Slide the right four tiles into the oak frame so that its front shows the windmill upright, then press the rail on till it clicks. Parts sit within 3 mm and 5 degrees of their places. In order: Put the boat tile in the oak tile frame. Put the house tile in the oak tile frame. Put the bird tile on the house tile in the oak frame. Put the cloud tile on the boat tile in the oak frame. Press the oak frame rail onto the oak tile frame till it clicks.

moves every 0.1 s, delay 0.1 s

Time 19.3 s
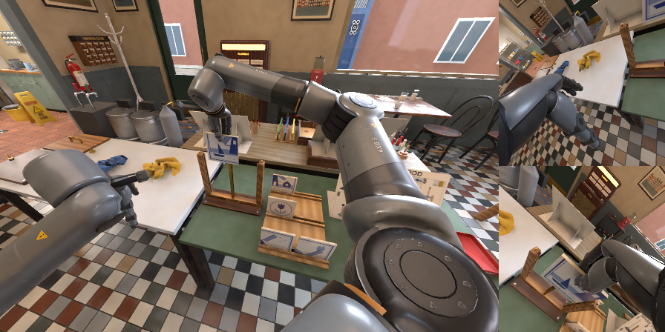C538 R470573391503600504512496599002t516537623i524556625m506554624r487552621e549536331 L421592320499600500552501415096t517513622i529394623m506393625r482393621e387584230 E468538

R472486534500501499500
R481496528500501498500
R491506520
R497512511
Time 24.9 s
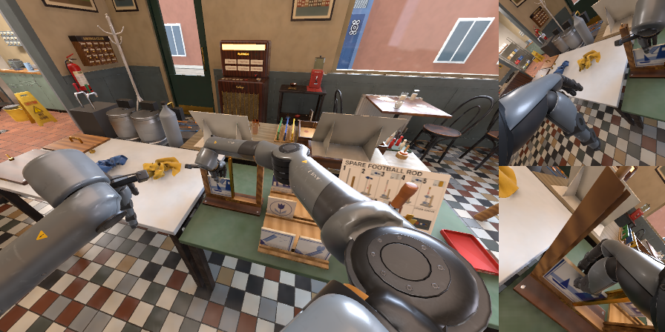C538 R463643403505600501514498599010t517532623i525560625m506558624r487556621e529566332 L421592320499600500552501415096t517513622i529394623m506393625r482393621e387584230 E468538

R500471500t500491500m500511500r499508499
R500457501m500508501r499509500
R500448500r499506500
R500444499t500499500
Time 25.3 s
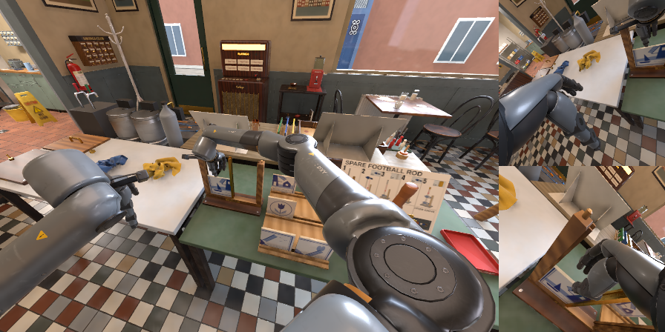C538 R462625403505600501514498599029t517524623i526569625m506569624r486568621e532558333 L421592320499600500552501415096t517513622i529394623m506393625r482393621e387584230 E468538

R501444500
R500448500
R501456501
R506466503
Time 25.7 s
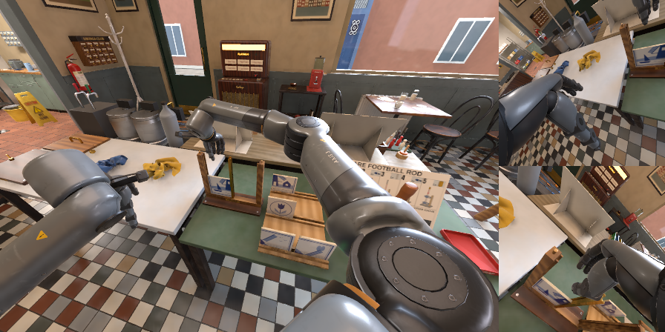C538 R463603403505600501514498599029t517524623i526569625m506570624r485569621e535548333 L421592320499600500552501415096t517513622i529394623m506393625r482393621e387584230 E468538

R516477507500501500500
R531487513500501501500
R546494518501500502500
R557503519502500503500
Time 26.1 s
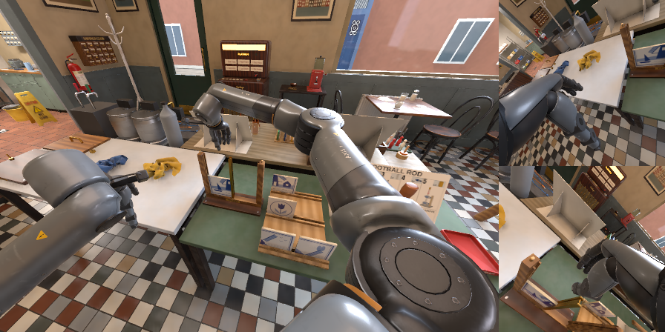C538 R476596408504600502514497599029t517524623i526569625m506570624r485569621e546545333 L421592320500600500552501415096t517513622i529394623m506393625r482393621e387584230 E468538

R562510517502500503500
R563517512501500503500
R561521508501500503500
R561525504501500502500
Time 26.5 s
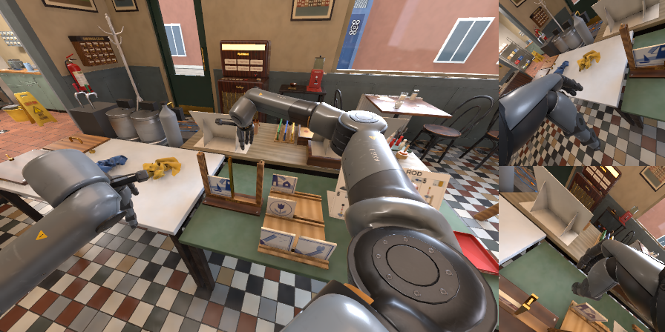C538 R503603414499600505514496599029t517524623i526569625m506570624r485569621e567546329 L421592320499600500552501415096t517513622i529394623m506393625r482393621e387584230 E468538

R559528500501500503500
R558531497
R558532496500501502500
R555535496499501502500
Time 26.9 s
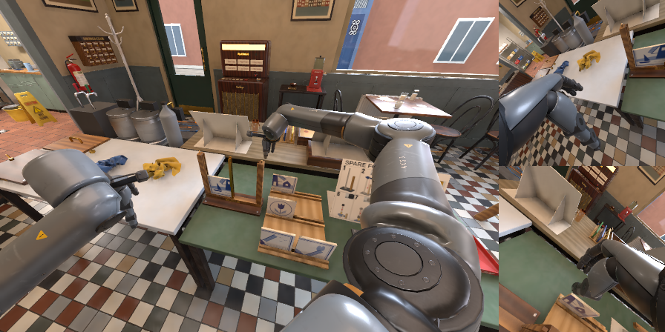C538 R528616413496600506515495599029t517524623i526569625m506570624r485569621e583547320 L421592320499600500552501415096t517513622i529394623m506393625r482393621e387584230 E468538

R552539496498501502500
R544541498
R536542499
R520536500499500500500
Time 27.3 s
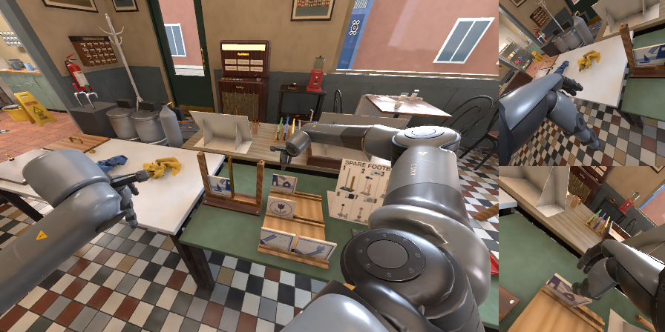C538 R548634412494600504516497599029t517524623i526569625m506570624r485569621e589550316 L421592320499600500552501415096t517513622i529394623m506393625r482393621e387584230 E468538

R508527500
R502514500
R500504500
hold
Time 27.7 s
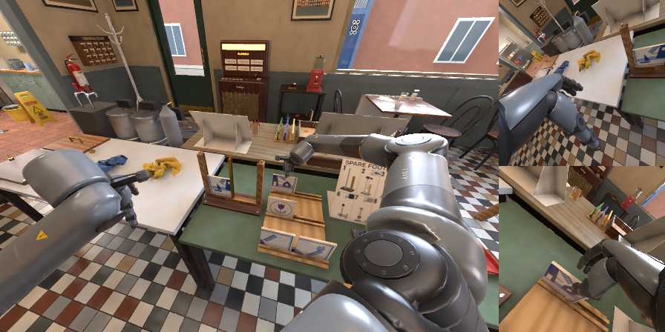C538 R551641412494600503516498599029t517524623i526569625m506570624r485569621e589553317 L421592320499600500552501415096t517513622i529394623m506393625r482393621e387584230 E468538

hold
R499508500t500503500i500498500m500497500r500497500
R499516501500499501500t500505500i500495500m500495500r500494500
R499520501t500505500m500495500
